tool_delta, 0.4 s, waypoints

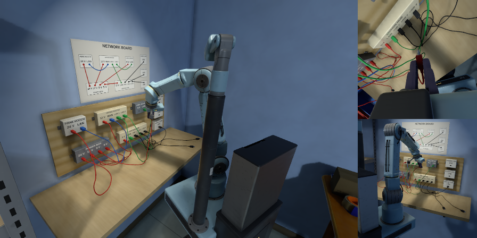R -163 356 950, -18 91 38, 91 1 41, 11. Base. Camera 1496, 2 36 93, 100 -6 0

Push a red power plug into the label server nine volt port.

R552490524520500458489 B500500500
